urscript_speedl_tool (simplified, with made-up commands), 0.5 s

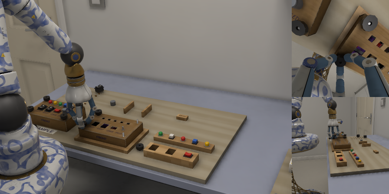R -266 682 1231, 0 100 0, 90 0 -44, 19, tips 0 -17 146, 15 9 146, -16 8 146. Base. Camera 766, -3 44 90, 100 7 0

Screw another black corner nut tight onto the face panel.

speedl(in_tool([0.001, -0.001, 0.001, 0.00, 0.00, 0.43]), a=5)
rq_move(249)
set_thumb([0.000, 0.000, 0.000])
set_index([0.000, 0.000, 0.000])
set_middle([0.000, 0.000, 0.000])
set_base([0.000, 0.000, 0.000])
